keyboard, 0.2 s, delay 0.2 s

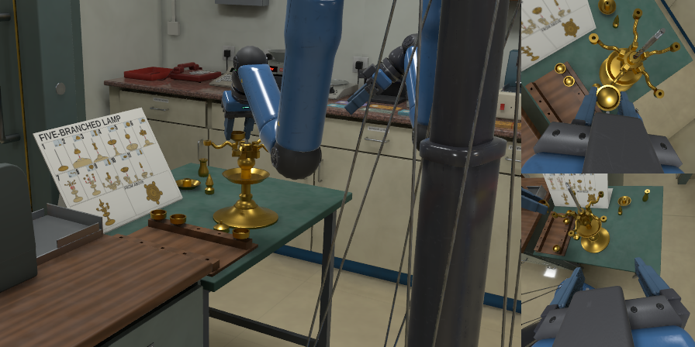R 256 350 1860, -69 71 14, 20 0 98, 94. L -52 401 1714, -14 87 48, 96 0 28, 40. Base. Camera 673, 1 28 96, 100 -2 0

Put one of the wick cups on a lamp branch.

L> f2 w1 x10
